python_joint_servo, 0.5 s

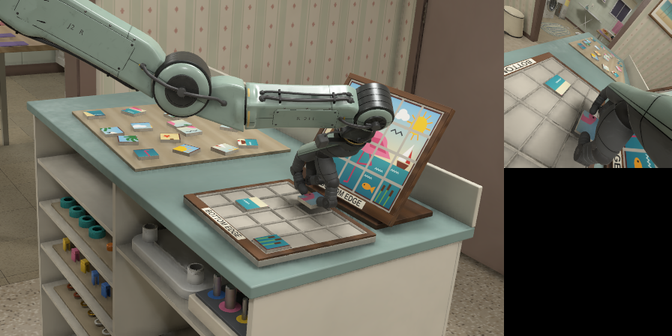R joints 3 55 38 34 -107 -110, 708 65 34, 0 0 -100, -39 92 0, 27, tips 23 25 129, 22 87 131, 8 54 76, -14 52 68. Torso joints 638. Base. Camera 377 -1286 611, 14 93 -35, 99 -12 7
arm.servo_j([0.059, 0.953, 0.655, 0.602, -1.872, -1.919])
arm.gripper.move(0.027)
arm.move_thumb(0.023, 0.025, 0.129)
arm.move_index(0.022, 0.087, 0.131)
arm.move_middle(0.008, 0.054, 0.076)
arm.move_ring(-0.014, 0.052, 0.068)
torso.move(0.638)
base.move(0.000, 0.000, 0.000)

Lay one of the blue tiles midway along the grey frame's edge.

arm.servo_j([0.056, 0.958, 0.596, 0.593, -1.826, -1.948])
arm.gripper.move(0.012)
arm.move_thumb(0.023, 0.036, 0.126)
arm.move_index(0.024, 0.076, 0.127)
arm.move_middle(0.008, 0.054, 0.077)
